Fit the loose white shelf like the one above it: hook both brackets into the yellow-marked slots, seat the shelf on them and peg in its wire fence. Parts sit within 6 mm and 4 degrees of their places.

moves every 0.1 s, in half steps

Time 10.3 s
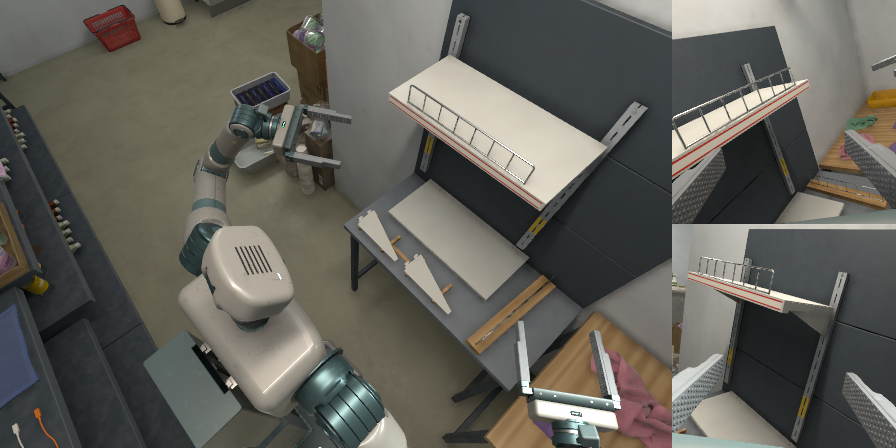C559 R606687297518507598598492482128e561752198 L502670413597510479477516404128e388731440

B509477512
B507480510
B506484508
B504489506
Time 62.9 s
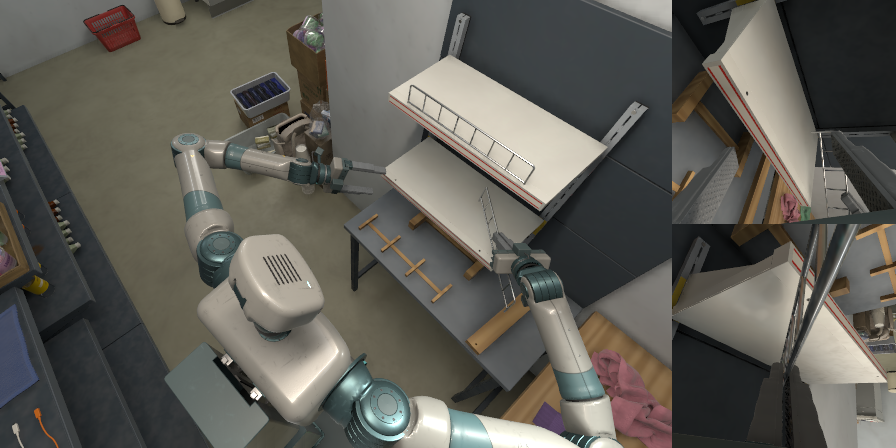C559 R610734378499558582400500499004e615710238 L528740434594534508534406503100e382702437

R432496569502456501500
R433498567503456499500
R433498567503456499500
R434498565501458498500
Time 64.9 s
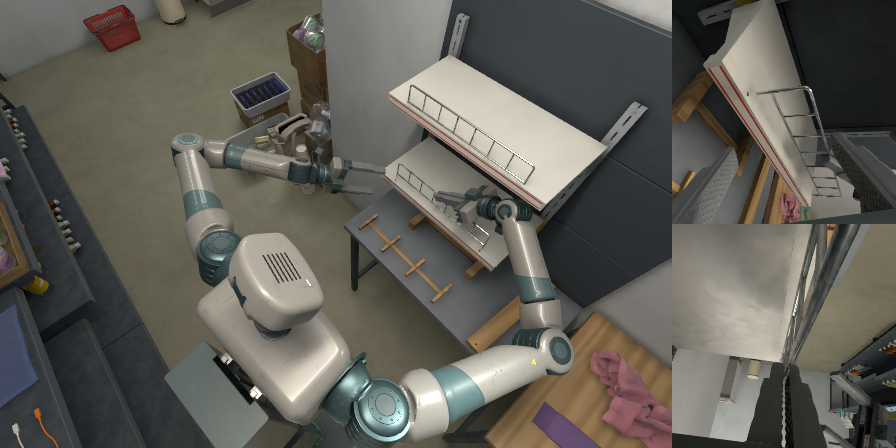C559 R574738417448558563422500437004e610717290 L528741435594534508534406503100e382701436

R494510499
R496516500502498501500
R497518498
R499520497
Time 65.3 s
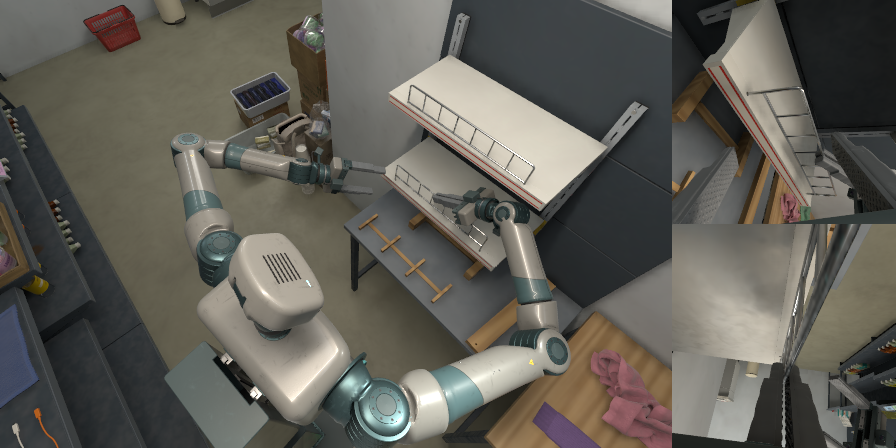C559 R573742417447557563423500436004e609719290 L528741435594534508534406503100e382701436

R500520496
R500522496499500502500
R500526496494500501500
R501526498493500500500
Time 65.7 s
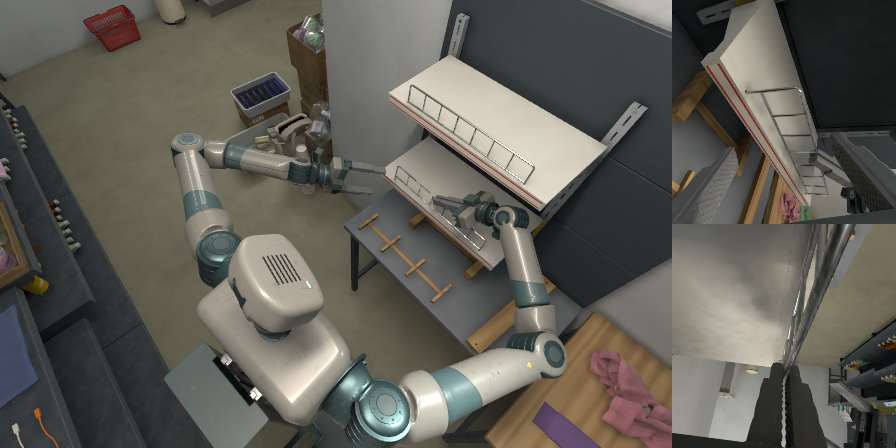C559 R574744417446555564423499436005e608722290 L528740434594534508534406503100e382701437

R498522499493500500500
R497520498
hold
hold
R497510498498500496500
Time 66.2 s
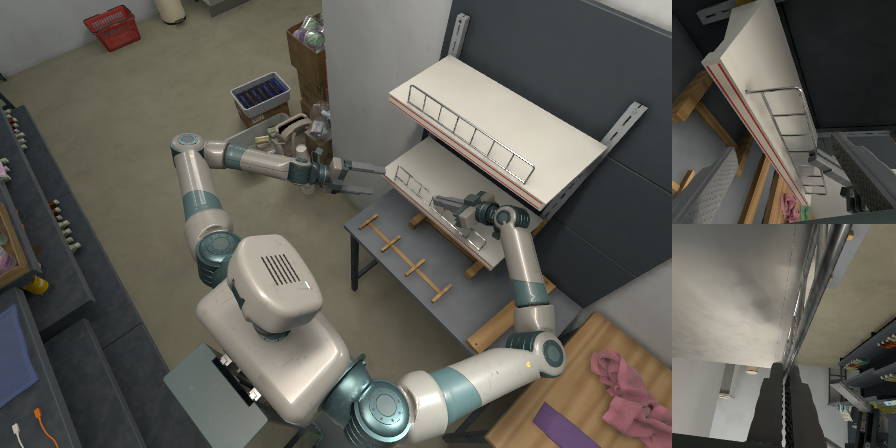C559 R574744417446555564423498436004e608722290 L528740434594534508534406503100e382701437

R495498497499500494500e503488502
R496488495500500493500e507480500
R496478495502502492500
R498478496
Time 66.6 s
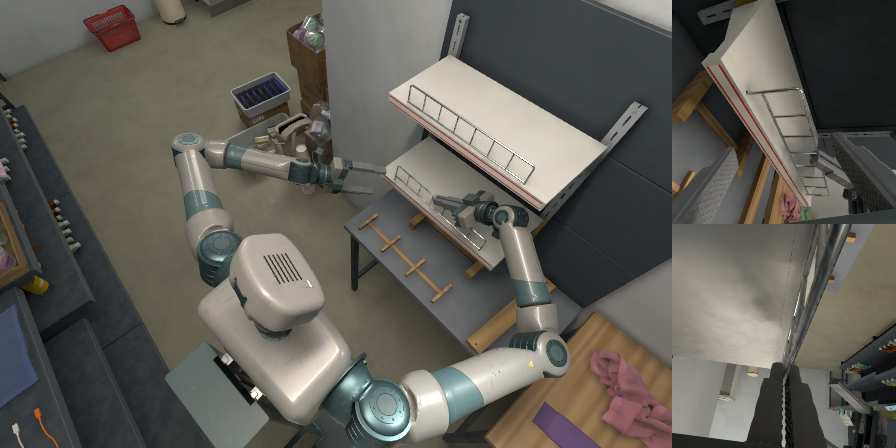C559 R574743417448557564422501437004e609720289 L528741435594534508534406503100e382702437

hold
hold
hold
hold
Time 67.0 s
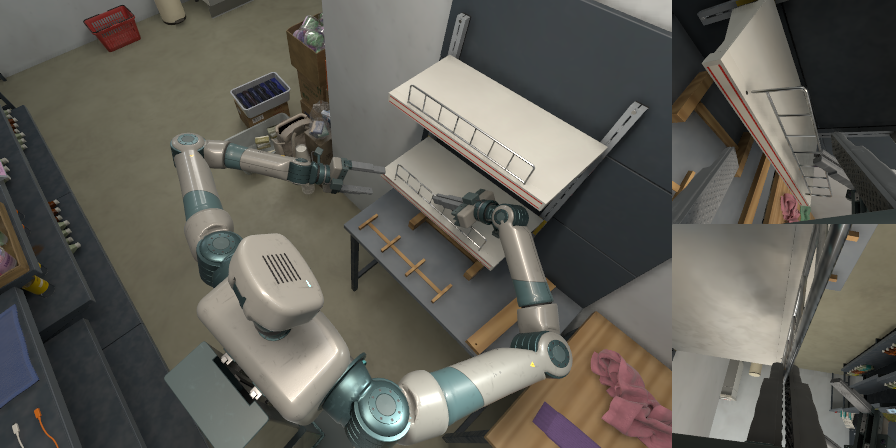C559 R574742417449557565422502437004e610719289 L528740435594534508534406503100e381701436

hold
hold
R499494494
hold
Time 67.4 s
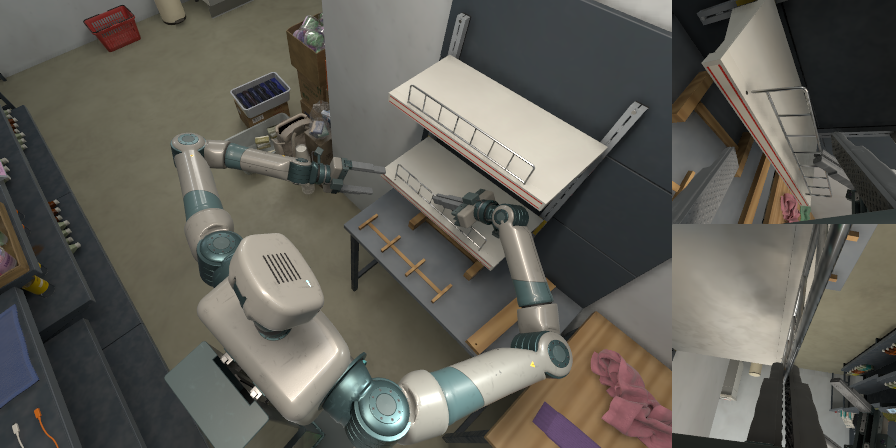C559 R574742417449557565422502437004e610719289 L528740435594534508534406503100e382701437

hold
hold
R499500497498500499500
R499504497497500498500
R498506499
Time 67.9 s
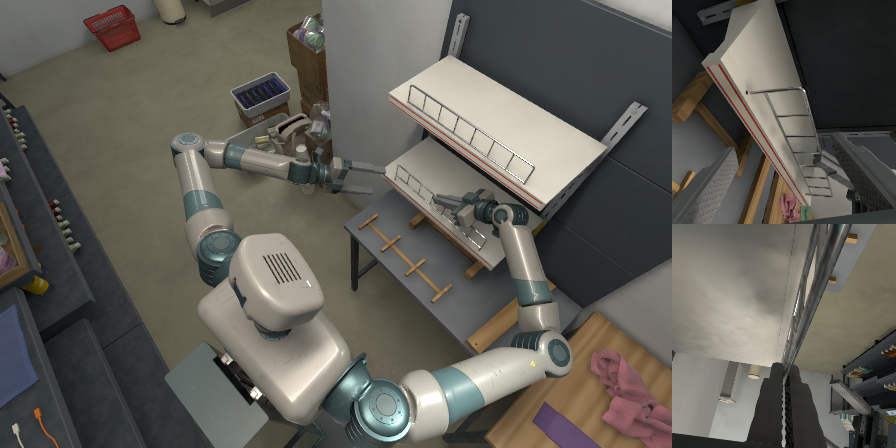C559 R574742417449558564422502437004e610718289 L528740435594534508534406503100e382701436

R498508499497500498500
R499510497
R499512497498500496500
R499514497497500498500
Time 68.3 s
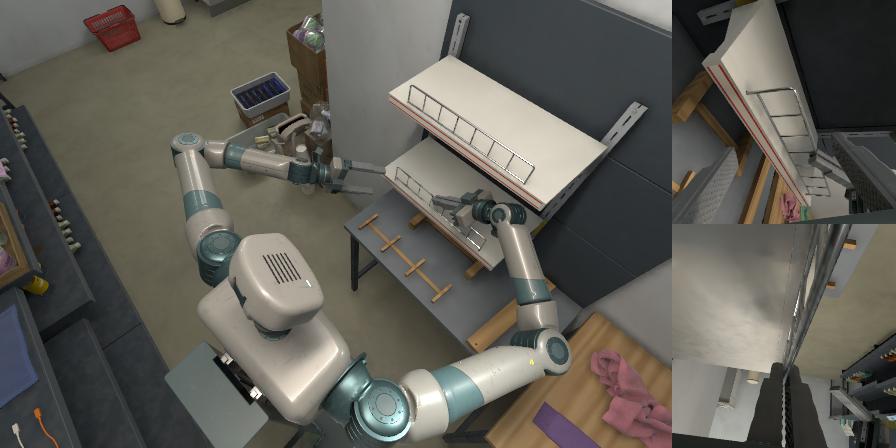C559 R574744417450559563422502437004e609718290 L528740435594534508534406503100e382701437

R498512499494500501500
R501512498495500504500
R501510498
R500506496499500502500
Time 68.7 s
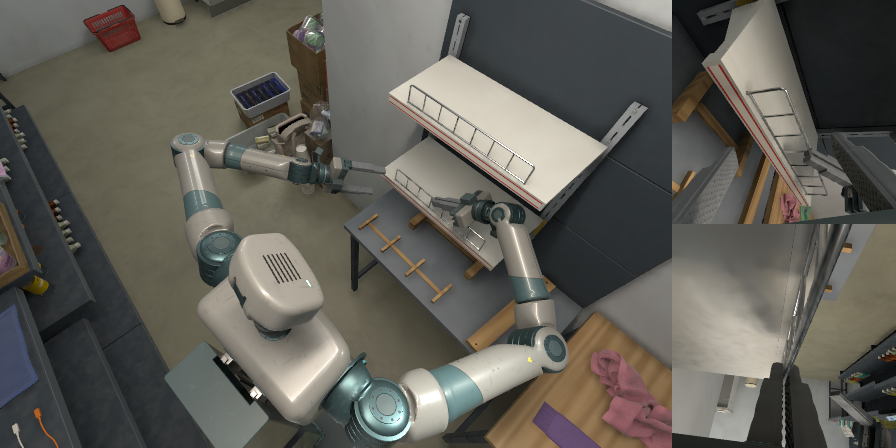C559 R574747417449560561422499437004e609719291 L528741435594534508534406503100e382701437

hold
hold
R499500497
R499500497500500500530
hold
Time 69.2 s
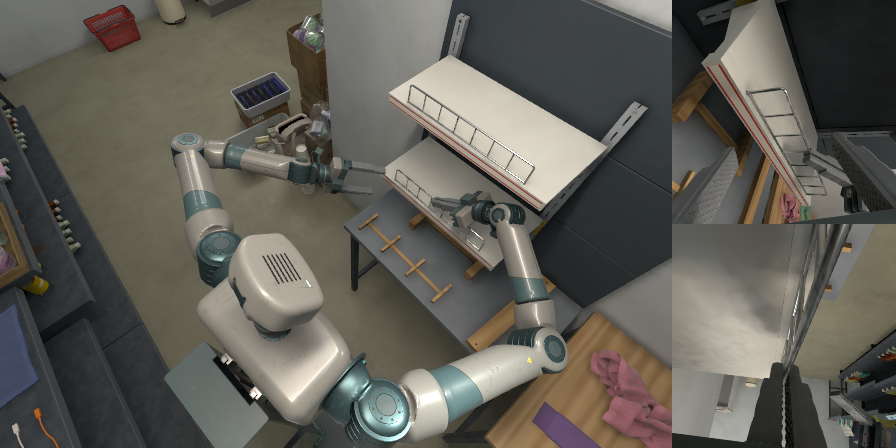C559 R574747417449560561422499437004e609720291 L528740434594534508534406503100e382701437

hold
hold
R500494496
R506480490
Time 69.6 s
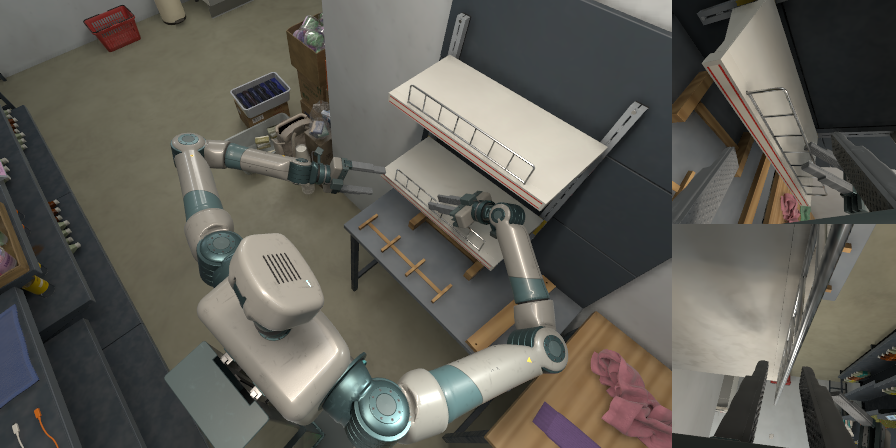C559 R574748417449560561422499437034e609720291 L528741435594534508534406503100e382702437

R513464480
R511448462500500500503
R504444444500500500509
R482456423e523480444
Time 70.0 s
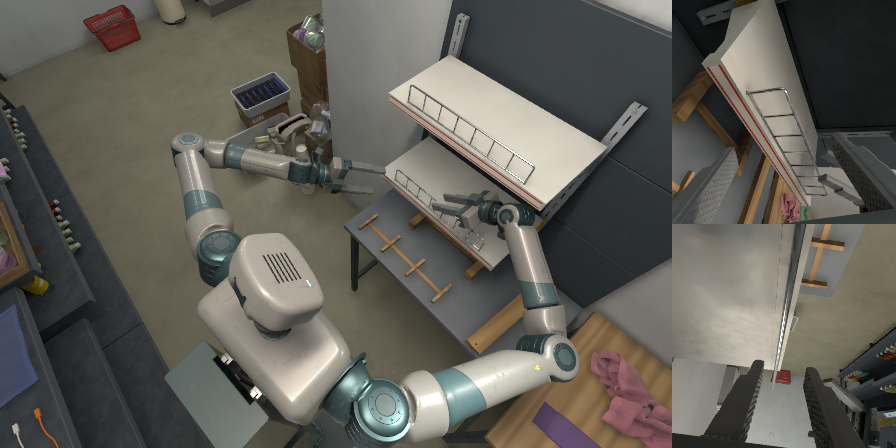C559 R575740412449560561422499437043e611716286 L528741435594534508534406503100e382701437

R459472409500500500507e523488425
R443486402e519494423
R438490399499498502507
R438492399
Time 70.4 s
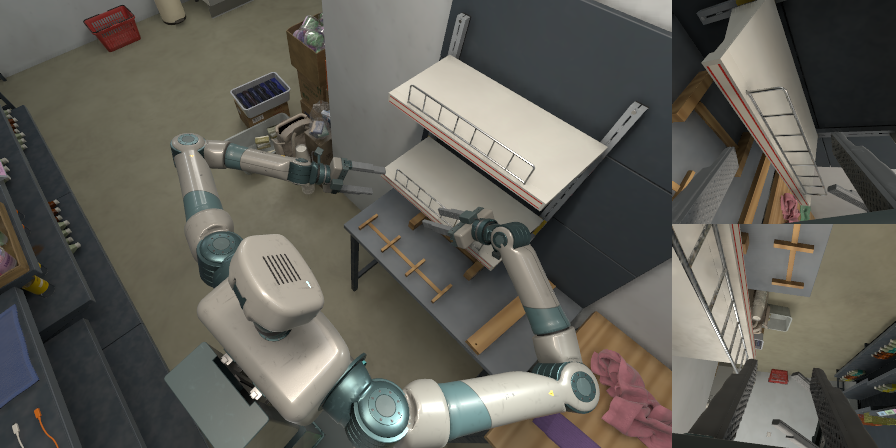C559 R565736393450561561422499437057e615714272 L528740434594534508534406503100e382702437

R441492405499498502503
R451494423
R463496442
R478496468
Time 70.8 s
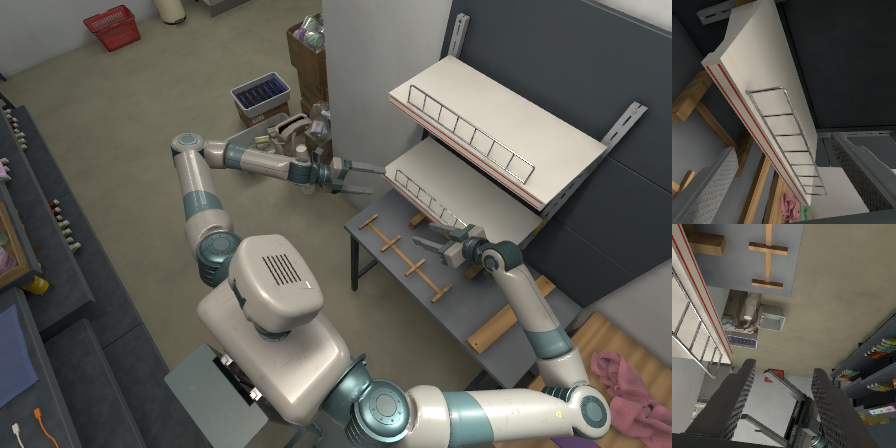C559 R557735380449561561422499437060e616714261 L528740434594534508534406503100e382702437

R491498485
hold
hold
hold
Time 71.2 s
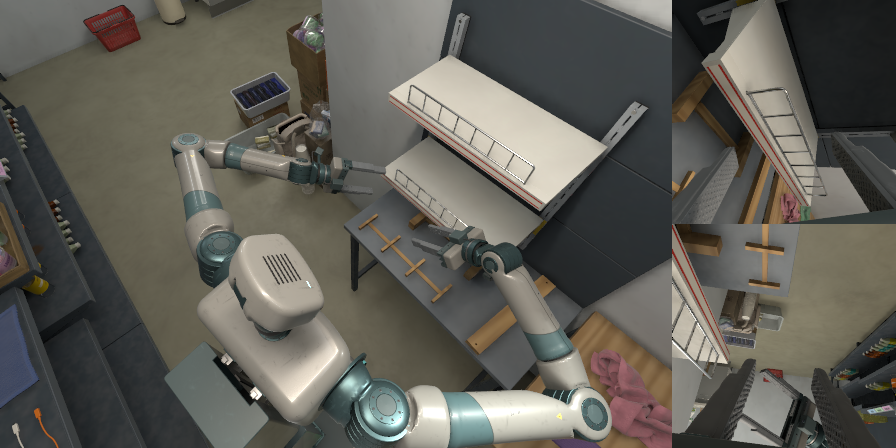C559 R556735379449561561423498437060e616714259 L528741435594534508534406503100e382702437

hold
hold
hold
hold
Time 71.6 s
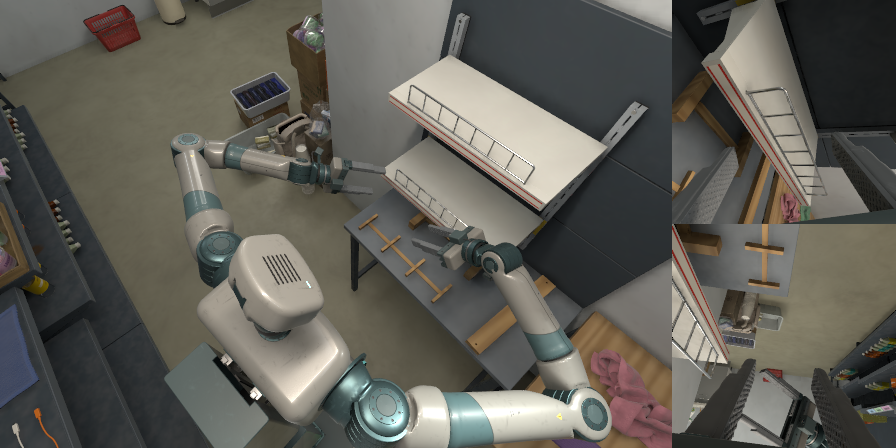C559 R556735379449561561423498437060e616714259 L528740434594534508534406503100e382702437

hold
hold
